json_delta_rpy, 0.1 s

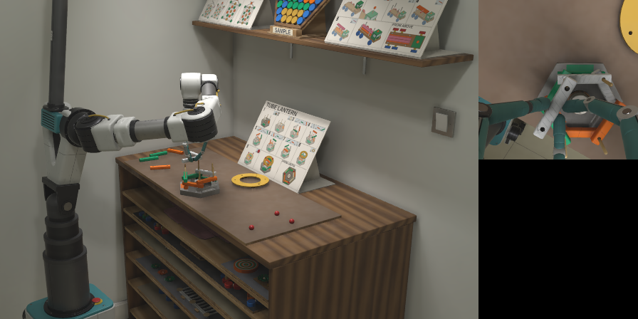R 455 -219 125, 0 0 -100, -7 -100 0, 14, tips 0 -17 200, 9 7 198, -9 7 199. Base. Camera -819 -2055 863, 60 73 -32, 77 -63 0

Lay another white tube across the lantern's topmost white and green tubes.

{"arm": {"position": {"x": -0.2, "y": -0.2, "z": -4.1}, "grip": 0.00}}
